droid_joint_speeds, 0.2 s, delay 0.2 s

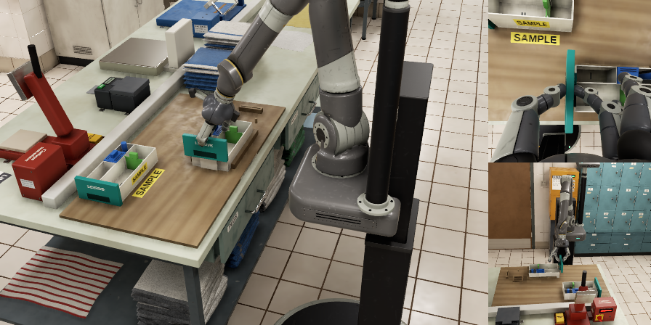R joints 44 7 27 138 4 12 65, 505 -116 1023, 43 -6 -90, -4 -100 4, 8, tips 0 -16 175, 30 95 176, 0 15 177, -30 97 176. Torso joints 802. Base. Camera -147 1277 1946, 29 -78 -56, -95 -32 -5

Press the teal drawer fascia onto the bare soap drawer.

[-0.04, 0.07, -0.05, 0.00, -0.03, -0.07, 0.04, 1.00, 0.000, 0.000, 0.000, 0.000, 0.000, 0.000, 0.000, 0.000, 0.000, 0.000, 0.000, 0.000, 0.000, 0.000, 0.000, 0.00]
